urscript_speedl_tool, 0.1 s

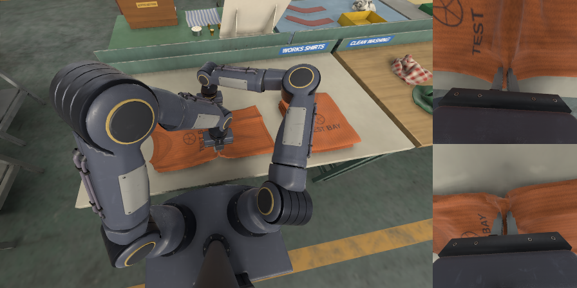R -31 598 501, 0 100 0, 98 0 18, 7. L 6 598 300, 0 100 0, 99 0 17, 8. Base. Camera 671, 0 88 48, 100 0 0

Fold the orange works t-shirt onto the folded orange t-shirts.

speedl(in_tool([-0.003, -0.003, -0.115, 0.00, 0.00, 0.00]), a=5) # right
rq_move(242) # right
speedl(in_tool([-0.001, 0.001, -0.113, 0.00, 0.00, 0.00]), a=5) # left
rq_move(245) # left
set_base([0.000, 0.000, 0.00])
